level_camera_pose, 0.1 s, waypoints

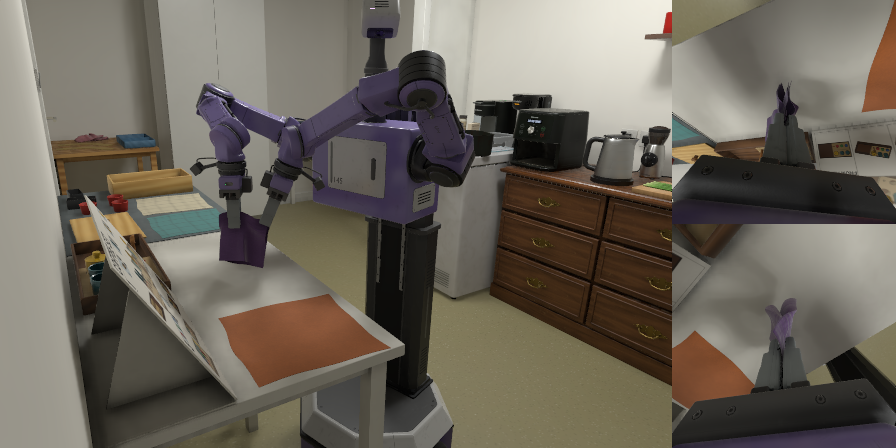R -247 357 1109, 0 100 -1, -4 1 100, 7. L -169 351 1113, -39 92 -2, 4 0 -100, 4. Base. Camera 503, 0 31 95, 100 -1 0
R438589527500600499496501600007 L458588528461592498504500400004 B500500500

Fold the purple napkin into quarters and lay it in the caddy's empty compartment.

R428582532500600500532500595008 L445583526463592512468500405006 B500500499
